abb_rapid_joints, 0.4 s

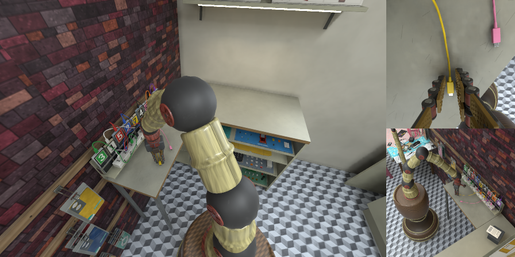R joints -4 16 16 108 0 40 -158, 545 40 20, 0 0 -100, -29 -96 0, 19. Torso joints 113. Base. Camera 43 147 766, 58 -39 -71, -56 -83 0
MoveAbsJ [-4.3,15.7,15.9,108.1,-0.1,39.8,-158.4], vmax, fine, tool0;
g_MoveTo 18.9;
Set_torso [112.9];
Set_base [0.0,0.0,0.0];

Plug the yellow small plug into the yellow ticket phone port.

MoveAbsJ [-4.4,15.6,16.1,108.4,-0.1,39.2,-158.5], vmax, fine, tool0;
g_MoveTo 0.0;
